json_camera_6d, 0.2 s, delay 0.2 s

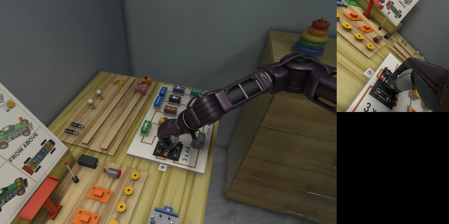R -1 108 644, -1 71 70, -96 -21 20, 0, tips 13 35 103, 14 43 105, 5 36 57, -8 34 51, -18 34 46. Base. Camera 568, 2 -72 -70
{"arm": {"position": [-0.001, 0.108, 0.644], "rotation": [-0.287, 0.667, -0.687, -0.958, -0.209, 0.197], "gripper": 0.000, "thumb": [0.013, 0.035, 0.103], "index": [0.014, 0.043, 0.105], "middle": [0.005, 0.036, 0.057], "ring": [-0.008, 0.034, 0.051], "little": [-0.018, 0.034, 0.046]}, "base": [0.000, 0.000, 0.000]}

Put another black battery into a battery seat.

{"arm": {"position": [-0.012, 0.089, 0.623], "rotation": [-0.098, 0.751, -0.652, -0.993, -0.114, 0.018], "gripper": 0.000, "thumb": [0.013, 0.033, 0.103], "index": [0.015, 0.045, 0.104], "middle": [0.005, 0.037, 0.059], "ring": [-0.009, 0.035, 0.051], "little": [-0.018, 0.034, 0.045]}, "base": [0.000, 0.000, 0.000]}
